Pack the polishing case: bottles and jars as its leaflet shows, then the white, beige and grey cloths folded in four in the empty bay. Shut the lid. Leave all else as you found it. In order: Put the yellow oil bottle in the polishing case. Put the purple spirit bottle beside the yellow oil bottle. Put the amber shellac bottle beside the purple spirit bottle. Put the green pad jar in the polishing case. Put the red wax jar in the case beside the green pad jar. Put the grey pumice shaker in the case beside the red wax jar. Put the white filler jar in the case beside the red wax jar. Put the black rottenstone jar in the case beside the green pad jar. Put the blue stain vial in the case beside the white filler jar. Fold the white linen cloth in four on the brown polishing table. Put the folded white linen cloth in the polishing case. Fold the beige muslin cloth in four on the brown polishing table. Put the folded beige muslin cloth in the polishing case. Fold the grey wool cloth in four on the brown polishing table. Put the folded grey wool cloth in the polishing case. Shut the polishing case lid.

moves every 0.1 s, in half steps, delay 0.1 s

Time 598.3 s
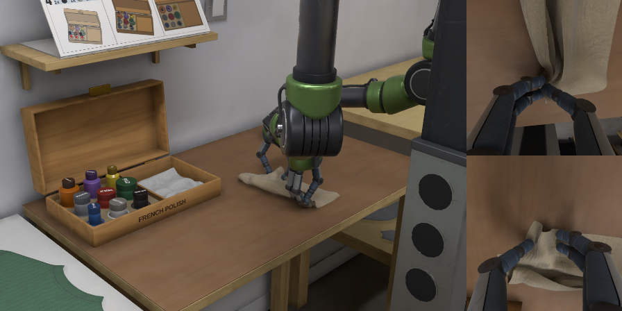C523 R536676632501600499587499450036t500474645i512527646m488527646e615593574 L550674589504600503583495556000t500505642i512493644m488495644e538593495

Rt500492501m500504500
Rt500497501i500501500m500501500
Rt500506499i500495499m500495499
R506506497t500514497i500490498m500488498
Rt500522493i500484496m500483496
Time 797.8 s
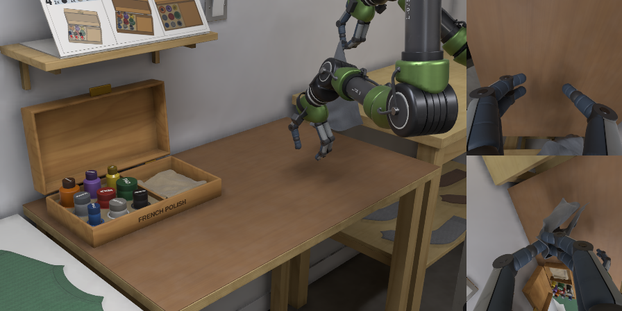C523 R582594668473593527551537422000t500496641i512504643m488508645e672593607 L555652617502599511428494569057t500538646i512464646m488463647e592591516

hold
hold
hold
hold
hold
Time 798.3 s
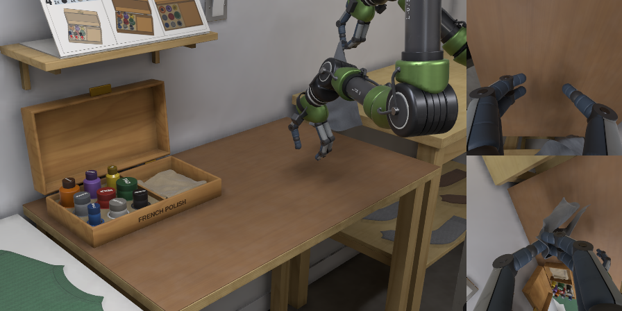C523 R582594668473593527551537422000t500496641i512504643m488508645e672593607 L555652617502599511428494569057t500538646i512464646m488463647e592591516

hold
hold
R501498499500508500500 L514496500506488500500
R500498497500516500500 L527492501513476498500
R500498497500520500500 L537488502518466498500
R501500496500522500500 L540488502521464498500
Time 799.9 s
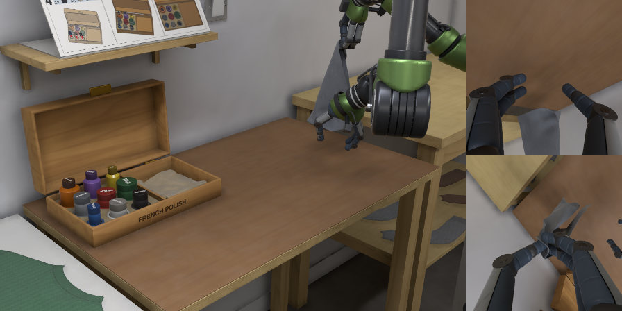C523 R582594668485593534518537409000t500496641i512504643m488508645e664593610 L573647621487589543402481510056t500537646i512464646m488464647e581589511

R501498499500514500500 L540490519528470496500m500499500
R501500499500512500500 L540492522531472496500m500500501
R501500499500512500500 L539492526531472496500
R501498499500512500500 L537494527532472495500m500501500
R501498499500512500500 L536494526532472495500
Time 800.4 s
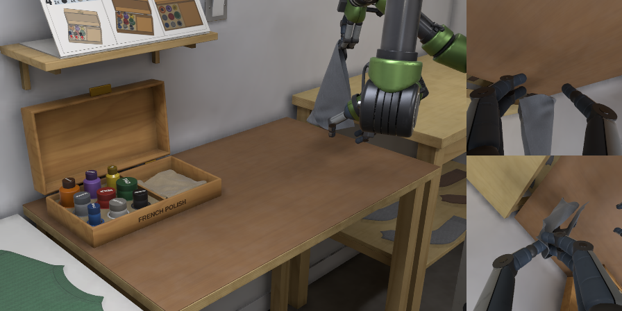C523 R582594668488593536508537407000t500496641i512504643m488508645e661593611 L581645626478579558402484484056t500537646i512464646m488464647e577591517

R503498497500512500500 L536494526531472496500t500499500m500501500
R503500497500510500500 L535494527531472496500
R503498497500510500500 L536494529531472496500
R501498499500510500500 L536496529531474496500
R501498499500510500500 L533496526528476496500
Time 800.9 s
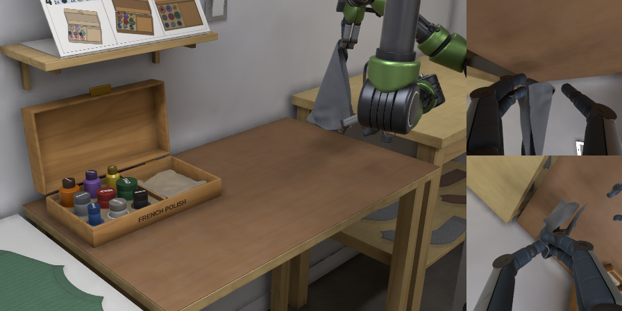C523 R582594668492593537501537407000t500496641i512504643m488508645e658593612 L588644632467565569408494462055t500536646i512464646m488465647e579592526

R501498499500508500500 L524496518520482497500
hold
hold
L501500499
hold
hold
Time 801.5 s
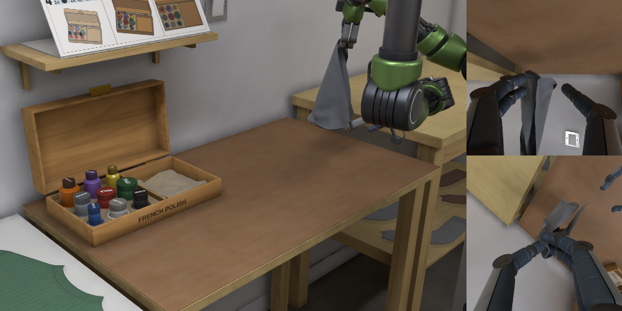C523 R582593668493593537497537407000t500496641i512504643m488508645e657592612 L591643635461558572412500453054t500536646i512464646m488465647e583593533

R501500499 L498502514t500498500i500501500m500502500
L495502531t500493499i500505500m500505499
L491504547t500497500i500502500m500502500
L490502554t500490498i500508499m500508499
L487504557t500499500i500503500m500502500
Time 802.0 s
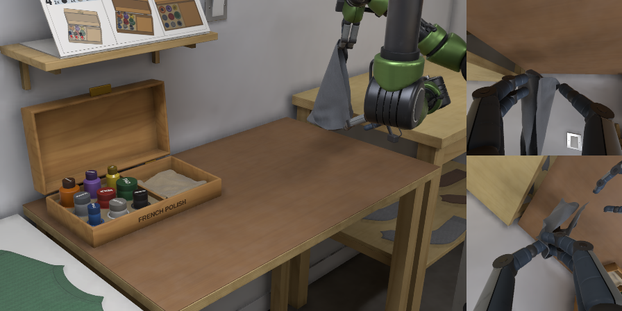C523 R582594668493593537497537407000t500496641i512504643m488508645e657592612 L590644641461558572412500453047t500532645i512467647m488468646e585593535

L484504554t500495499i500504499m500504499
L483506547t500490498i500508499m500508499
L484506537t500499500i500501500m500501500
L489504523t500504501
hold
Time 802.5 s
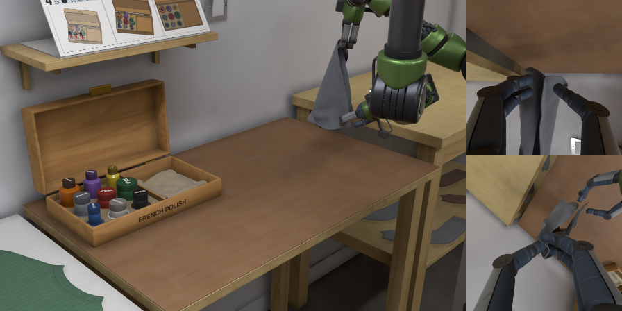C523 R582594668493593537497537407000t500496641i512504643m488508645e657592612 L586645651461558572412500453033t500524644i512474646m488475646e588593543

Li500499501m500498501
Lt500499501i500502501m500501501
Lt500495499i500503499m500503499
Lt500498500i500502500m500502500
Lt500494499i500505499m500505499
Lt500498501i500503501m500502501
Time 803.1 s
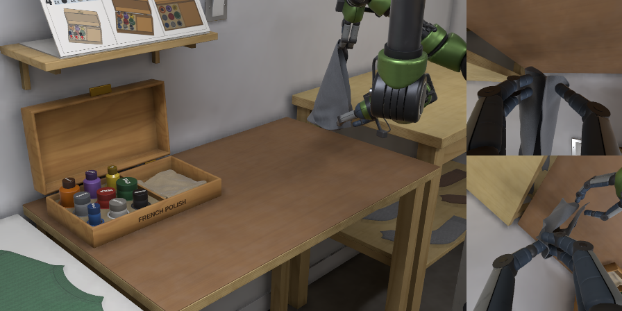C523 R582594668493593537497537407000t500496641i512504643m488508645e657592612 L586645652461558572412500453034t500526645i512474646m488475646e589593544

Lt500496499i500503499m500503499
Lt500499501i500502501m500502501
Lt500496499i500503499m500503499
Lt500489497i500509498m500509498
Lt500498500i500502500m500502500
Lt500494498i500505499m500505499
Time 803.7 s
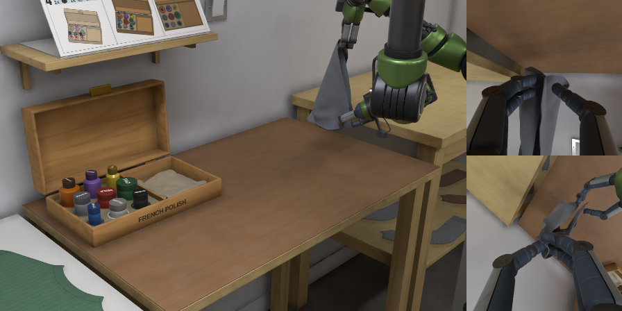C523 R582594668493593537497537407000t500496641i512504643m488508645e657592612 L586645652461558572412500453021t500518644i512481646m488481646e589593544

Lt500502501i500499501m500499501
Lt500495499i500504499m500504499
Lt500503502i500498501m500498501
Lt500493498i500506498m500506498
Lt500502502i500500501m500500501
Lt500496499i500503500m500504500
Lt500504502i500499502m500498502
Lt500496499i500502500m500502500
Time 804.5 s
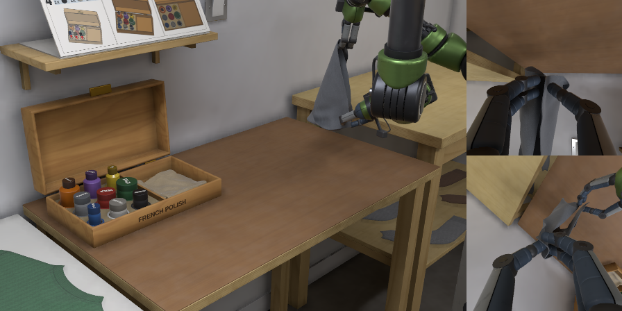C523 R582594668493593537497537407000t500496641i512504643m488508645e657592612 L586645652461558572412500453010t500513644i512486646m488486646e589593544

Lt500501502i500501501m500501501
Lt500496499i500504499m500504499
Lt500502501i500499500m500499500
Lt500499500i500502500m500502500
Lt500497499i500502499m500502499
Lt500499501i500502501m500502501
Lt500496498i500503499m500503499
Lt500490495i500508497m500508497
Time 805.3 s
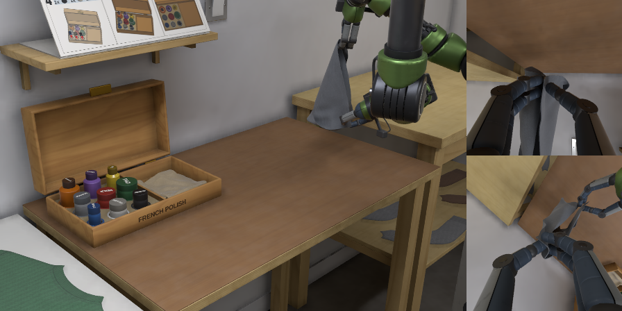C523 R582594668493593537497537407000t500496641i512504643m488508645e657592612 L586645652461558572412500453005t500511645i512489646m488489646e589593544

Lt500501500i500500501m500500501
Lt500501502i500501501m500501501
Lt500506503i500502501m500502501
Li500504500m500504500
Li500504500m500504500
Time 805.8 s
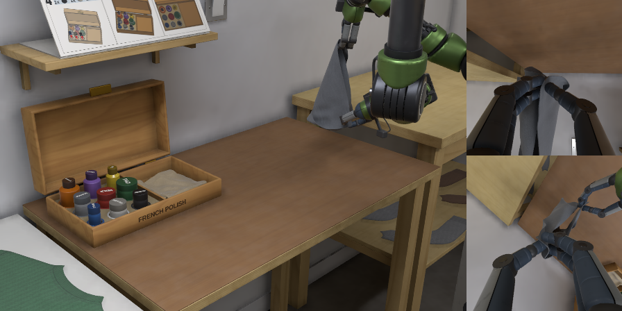C523 R582594668493593537497537407000t500496641i512504643m488508645e657592612 L586645652461558572412500453000t500510645i512493646m488493646e589593544

Li500504500m500504500
Li500504500m500504500
Li500504500m500505500
Lt500489496i500507497m500507497
Lt500478489i500515492m500515492
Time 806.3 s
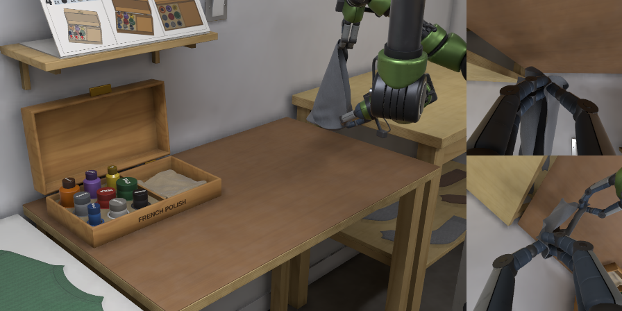C523 R582594668493593537497537407000t500496641i512504643m488508645e657592612 L586645652461558572412500453000t500512645i512498646m488498647e589593544

Lt500470482i500521487m500521487
Lm500521487
hold
Rt500519488 Lt500474484
hold
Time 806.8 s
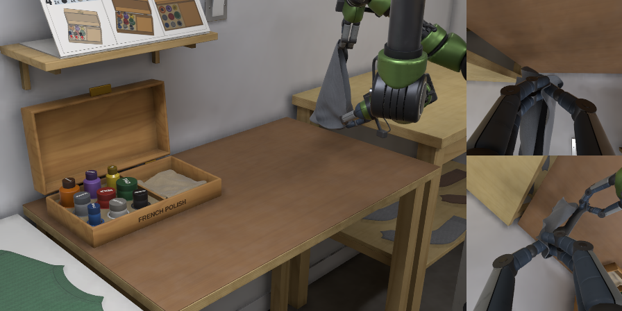C523 R582594668493593537497537407000t500496641i512504643m488508645e657592612 L586645652461558572412500453000t500508644i512499645m488499646e589593544

hold
hold
hold
hold
hold
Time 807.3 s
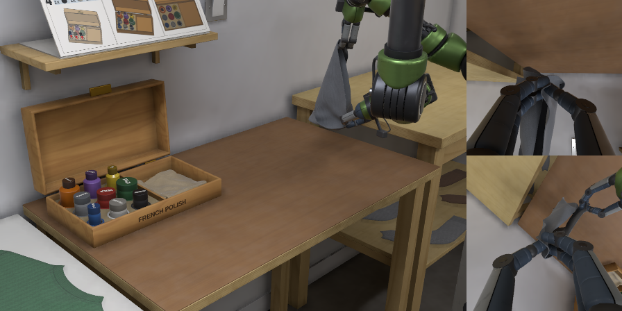C523 R582594668493593537497537407000t500496641i512504643m488508645e657592612 L586645652461558572412500453000t500508644i512499645m488499646e589593544

hold
hold
hold
hold
hold
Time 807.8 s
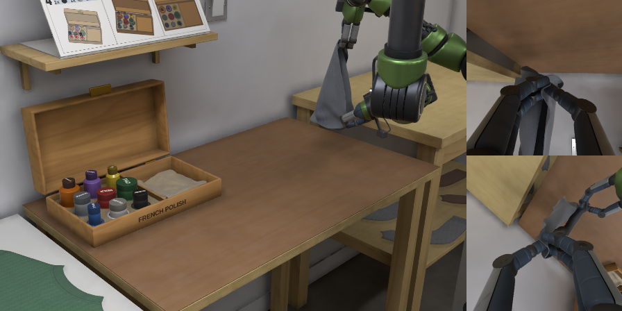C523 R582594668493593537497537407000t500496641i512504643m488508645e657592612 L586645652461558572412500453000t500508644i512499645m488499646e589593544

hold
hold
hold
L499498499
R501500499500498500500 L491498495499504501500
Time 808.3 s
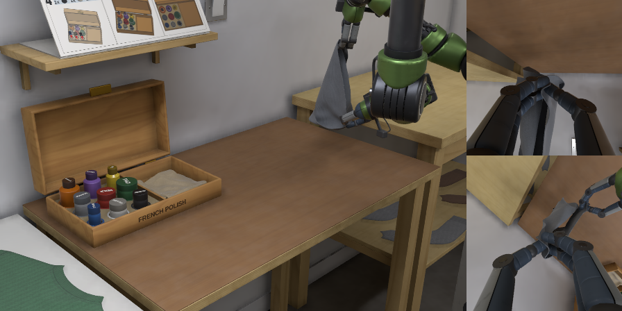C523 R582594668493593537497537407000t500496641i512504643m488508645e657592612 L586645652461558572412500453000t500508644i512499645m488499646e589593544

R500502500500494500500 L483498489494508503500
R500504503500492500500 L476498485492514506500
R500506503499490501500 L473496482489516506500
R500506503499490501500 L468492481489518506500
R500506503497488500500 L464490480487518507500
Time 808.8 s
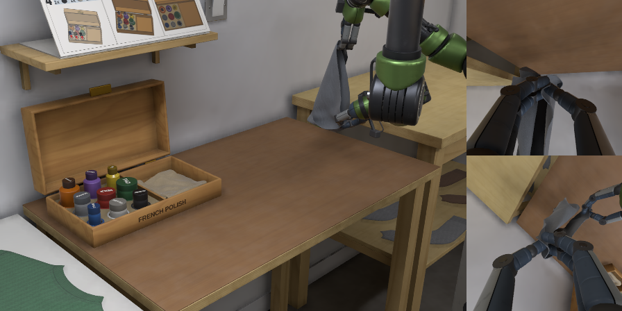C523 R582595669491593536501536407000t500496641i512504643m488508645e658593612 L582645650465560572409495460000t500508644i512500645m488499646e587593540

R499506504499486501500 L461488480487520507500
R499508504499486501500 L458488480486522509500
R500510506499484501500 L456486480485524510500
R500510506497484500500 L454482481485524510500
R499510507497484500500 L454480481483526512500
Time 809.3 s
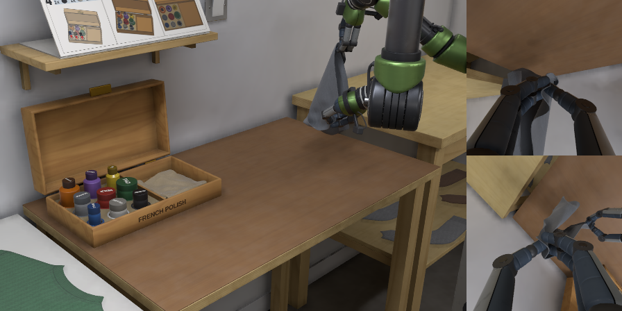C523 R581597670487593533511535407000t500496641i512504643m488508645e661593611 L573643646473566570404486476000t500508644i512500645m488499646e584593530

R499510507499484501500 L454478481482526510500
R499510507499482501500 L453476483482528510500
R500512508499482501500 L452474484482528510500
R500512508497482500500 L453470486480528512500
R499512507497482500500 L453468488480528512500
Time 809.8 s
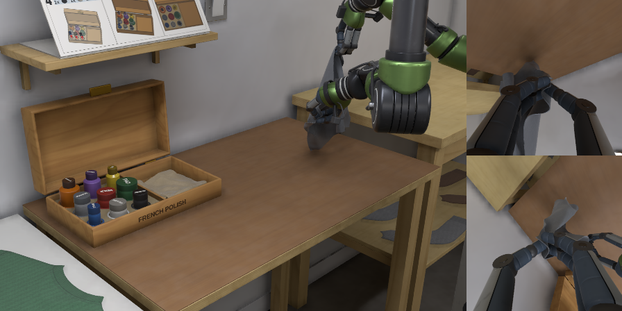C523 R580599672483594530522533408000t500496641i512504643m488508645e664593611 L563638643481574565403478497000t500508644i512500645m488499646e584592522

R499512507497480500500 L454466490480530512500
R499512507497480503500 L454464490480530512500
R500512508497480503500 L456462491480530512500
R500510508499480501500 L459460494482528513500
R500510508499482501500 L460458498482528513500
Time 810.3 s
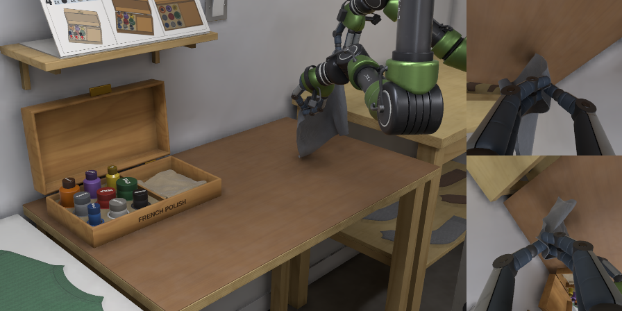C523 R580602674479594525535531412000t500496641i512503643m488508645e667593610 L554631641488581557407472522000t500507644i512500645m488499646e587592519

R500510508497482500500 L462458500482528513500
R500512508497482500500 L463458501480528512500
R499512507497482500500 L465456502480528512500
R499512507499482501500 L469456504480528512500
R499510507499484501500 L473456505482526510500
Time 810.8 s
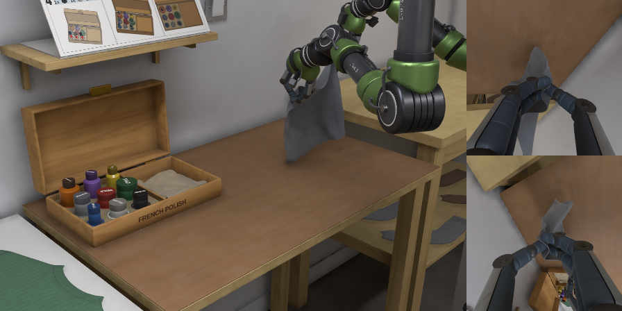C523 R579605676476595520546530416000t500496641i512503643m488508645e668593609 L546623641492588547416469544000t500507643i512501645m488499646e589592524

R500510506499484501500 L475458506483526512500
R500508506497484500500 L478460506483524509500
R500508506497486500500 L479462508485522510500
R500508506499486501500 L483464509485522507500
R500508506499488501500 L486466509487520507500
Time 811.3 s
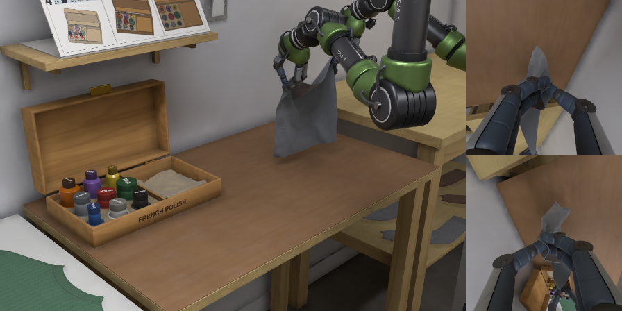C523 R579607677473595516555529422000t500496641i512503643m488508645e669593609 L541615642493592537428469562000t500507643i512501644m488499646e587593532

R500508503499488501500 L488468510487518507500
R500506503497490500500 L490470507489516506500
R500504503497492500500 L492474509490514504500
R500502503500494500500
R500500500 L499492501
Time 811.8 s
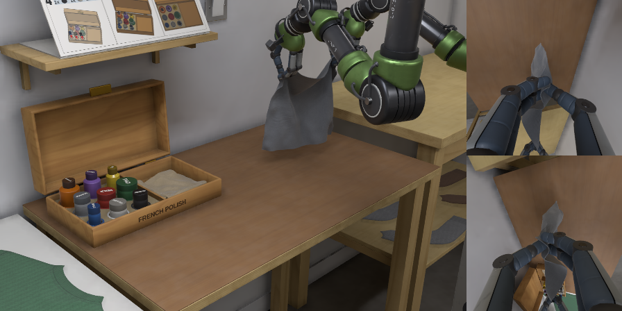C523 R579608678472595512561527426000t500496641i512503643m488508645e668593610 L538609644493595530437472573000t500507643i512501645m488499646e584593540

L500496497499502501500
hold
hold
hold
hold
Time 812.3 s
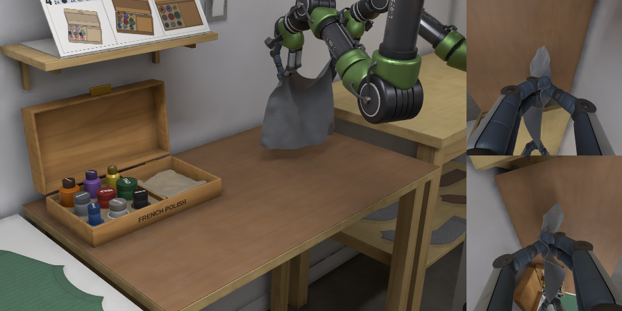C523 R578608678471595512562528426000t500496641i512503643m488508645e668593610 L538608644493595530438473574000t500507643i512501645m488499646e584593541

hold
hold
hold
hold
hold
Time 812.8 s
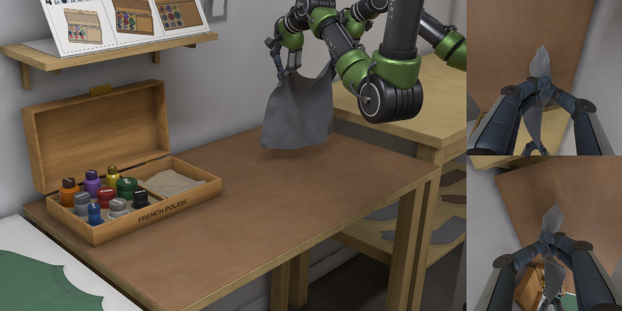C523 R578609678472595512562528426000t500496641i512503643m488508645e668593610 L538608644493595530438473574000t500507643i512501645m488499646e584593541

hold
hold
hold
hold
hold
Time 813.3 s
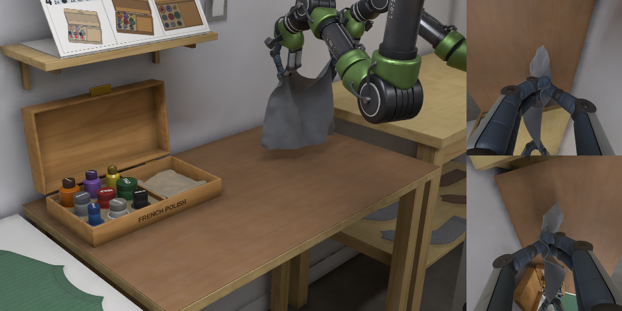C523 R578609678472595512562528426000t500496641i512503643m488508645e668593610 L538608644493595530438473574000t500507643i512501645m488499646e584593541

hold
hold
hold
hold
hold
hold
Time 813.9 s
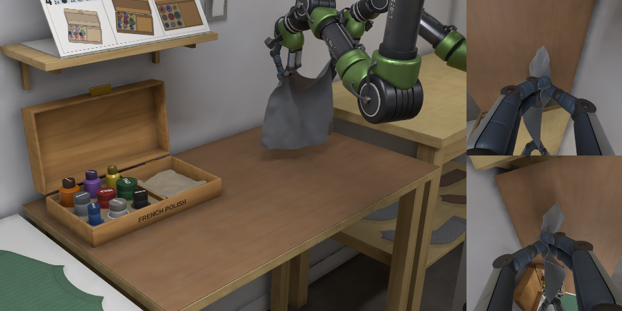C523 R578609678472595512562528426000t500496641i512503643m488508645e668593610 L538608644493595530438473574000t500507643i512501645m488499646e584593541

hold
R483500492499496499500 L494500480500492500500
R464500485496494499500 L488500461499484501500
R443500476494490497500 L479502438497474500500
R430500472494490497500 L476502424496470502500
R421502469494488497500 L471502417494466500500
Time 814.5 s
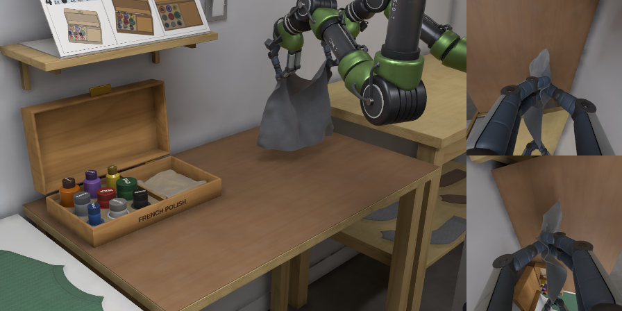C523 R574609677472596510564526428000t500496641i512503643m488508645e665593612 L536608639491595528433473569000t500507643i512500645m488499646e585593538

R420502468493488499500 L471502414494466500500
R420502465493486499500 L472504413494464500500
R420502465493486499500 L474504414496464502500
R420502462494486497500 L475504419496468502500
R421504458494484497500 L478504424496472502500
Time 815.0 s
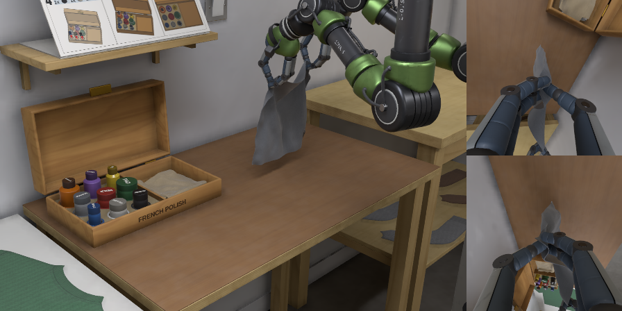C523 R557610670473596503571521433000t500496641i512503643m488508645e654592617 L530609622484596522418475551000t500507643i512500645m488500646e589593529

R422504454496484499500 L481504430496474502500
R425506451496482499500 L484506432496476499500
R425504448496482499500 L486506434496478499500
R425504448496482499500 L486506434497478500500
R425504448496482499500 L486506434497478500500
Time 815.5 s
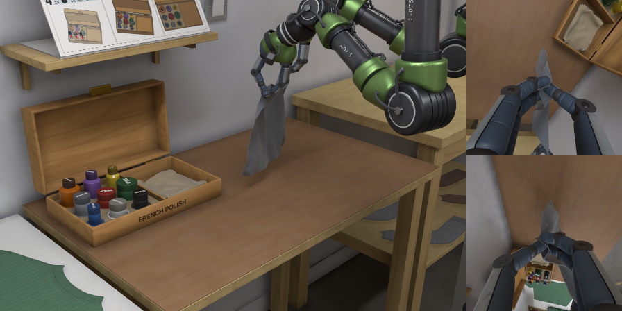C523 R540611661476597496579518441000t500496641i512503643m488508645e643589620 L525611607481597516410476536000t500507643i512500645m488500645e594592523

R425506448497482497500 L486506434497478500500
R427506447496482496500 L487508435497478500500
R429508449494484497500 L490508435497478500500
R439516451496486499500 L499516438497480500500
R458528457497488500500 L511526445497482500500
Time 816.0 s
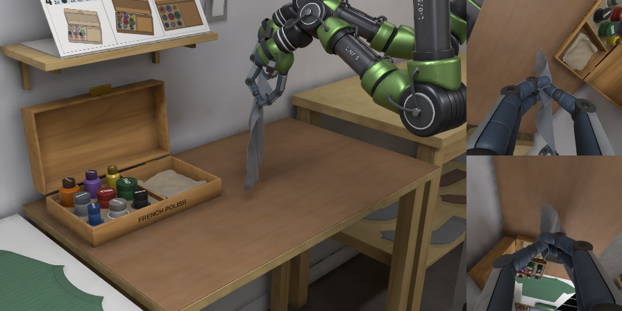C523 R524613650479597490586514451000t500496641i512503643m488508645e630584621 L522612593479597511405477521000t500507643i512500645m488500645e600590518

R495542470497494500500 L532542461
R531552485497500500500 L550552482
R558556497499504499500 L565558496
R569556505499506499500 L571558504499498499500
R574556507498506496500 L575556505500498497500
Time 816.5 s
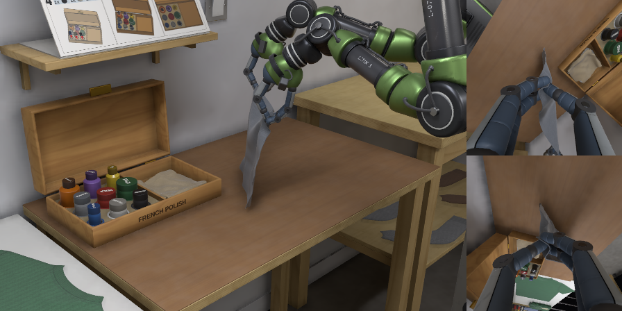C523 R523621644480597488588512454000t500496641i512503643m488508645e631585620 L528621586478597509404477514000t500507643i512500645m488500645e605587508

R575554508 L574554507501500496500
R574554507500504494500 L575554505501500496500
R575554505500504494500 L575554505501500496500
R575554505500506494500 L575554505500500494500
R575554505500506497500 L574554507
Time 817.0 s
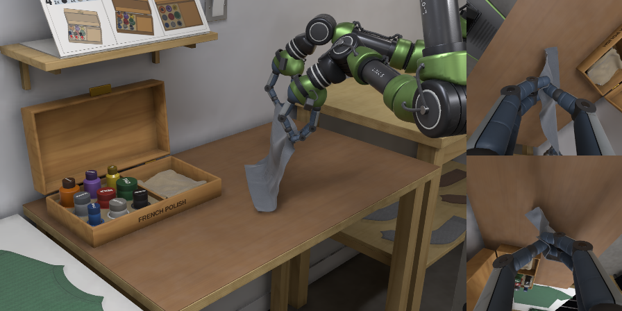C523 R538633646483598488587509451000t500496641i512503643m488508645e644590617 L543633587481598509403479514000t500507643i512500645m488500645e598584498

R575556505500508497500 L574556507500502497500
R575556505498508496500 L575556505500504497500
R574556507500508494500 L574556504
R572556505500508494500 L572556505500502497500
R568552504500508497500 L568552504500502497500
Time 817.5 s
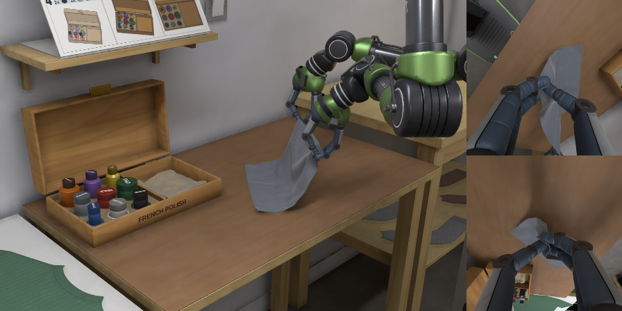C523 R553645647485598488584506446000t500496641i512503643m488508645e657592613 L558645589483598509403481515000t500507643i512500645m488500645e585584495

R562548504500508497500 L562548504500502497500
R554540504500506497500 L552538503500502497500
R541530503500504497500 L541530503500502497500
R526518502 L526518502
hold
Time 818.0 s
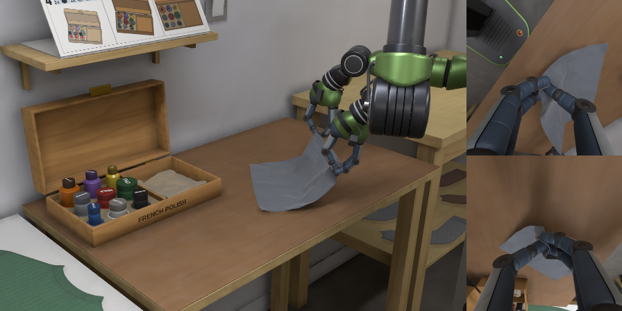C523 R565655648487598489582504442000t500496641i512503643m488508645e666593610 L571655590484598509403483517000t500507643i512500645m488500645e576585500

L506502500500500497500
hold
hold
hold
R486500498500500497500 L484500496501498499500
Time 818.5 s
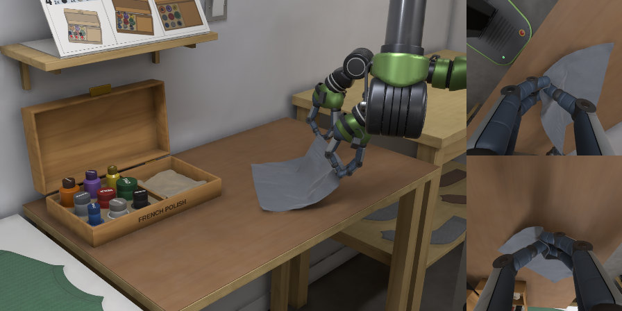C523 R567656648487599489581504442000t500496641i512503643m488508645e667593610 L572656590486599509403484517000t500507643i512500645m488500645e576585500

R469500498501498496500 L467500494501498496500
R450502497501496493500 L450502491501498493500
R440502496501496493500 L440502490503498491500
R435504496501496493500 L433506489501498490500
R435508496501496493500 L433510489501498490500
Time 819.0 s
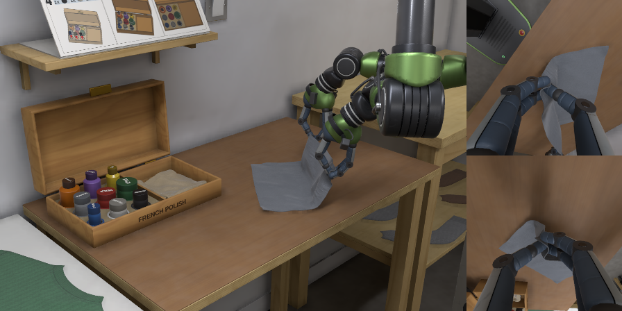C523 R560656648491599489582501443000t500496641i512503643m488508645e660593613 L565656589489599509402488516000t500507643i512500645m488500645e582584497

R436512494501494493500 L435512490501496493500
R438516496501494493500 L436516492501496493500
R438518496501494493500 L436520492501496493500
R439522494501494493500 L436522492501496493500
R440526496500494494500 L438526490503496494500
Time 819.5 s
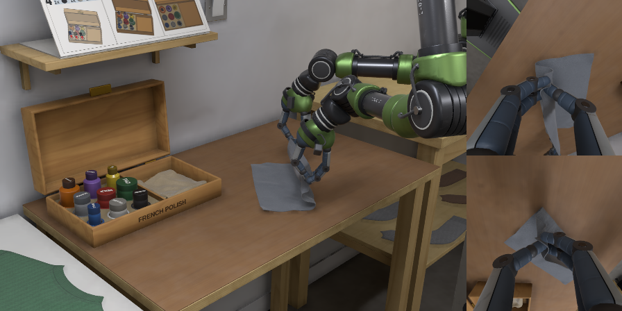C523 R546659647497599489584497446000t500496641i512503643m488508645e644589617 L551659587496599510401495514000t500507643i512500645m488500645e598585500

R443530496501494496500 L439530492501496496500
R445534494500492497500 L443534493500494497500
R448536494500492500500 L446536493
R449538496500492500500 L448540494500496500500
R453540497500492503500 L452540493500496500500
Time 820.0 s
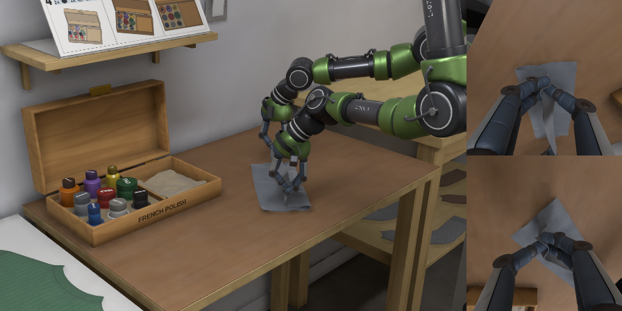C523 R534666646501599489587494451000t500496641i512503643m488508645e628583621 L538666586499599510401498511000t500507643i512500645m488500645e604587510

R459536497 L459536494500496500500
R470530496500494503500 L467530497
R483516498 L480518498
R494506497 L491508497501498501500
hold
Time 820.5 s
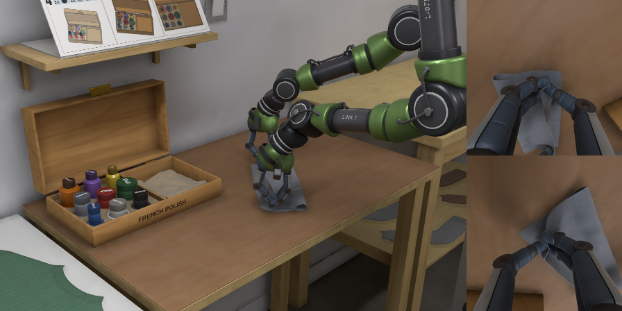C523 R525674646501599489589495455000t500496641i512503643m488508645e613573624 L529673585500599510400499509000t500507643i512500645m488500645e603590518

hold
R503498500
hold
hold
hold
